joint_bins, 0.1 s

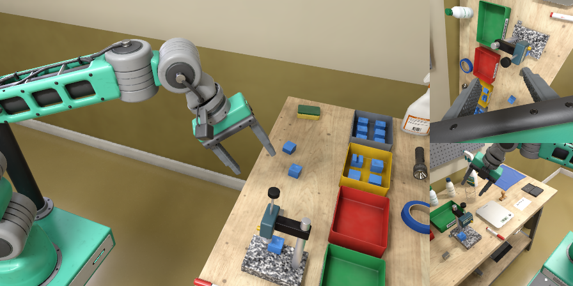R joints -28 -1 9 79 -1 62 -90, 549 270 396, 46 26 -85, -74 -42 -53, 72. Torso joints 562. Camera 693 -268 886, -31 71 -63, 92 39 -1

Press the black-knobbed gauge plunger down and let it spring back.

128 128 128 127 128 129 128 255 128
